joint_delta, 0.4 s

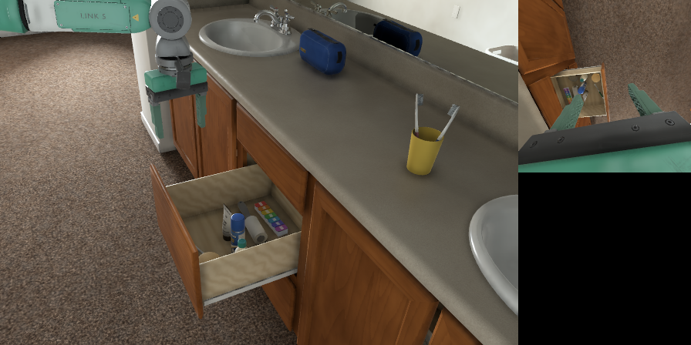R joints 44 92 -93 117 90 -86 68, 417 99 656, 1 0 -100, 10 -99 0, 82. Torso joints 273. Base. Camera 1194 -116 1085, -73 38 -56, 45 90 2

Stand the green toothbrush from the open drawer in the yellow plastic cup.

R477444395595389549585491 B500500500
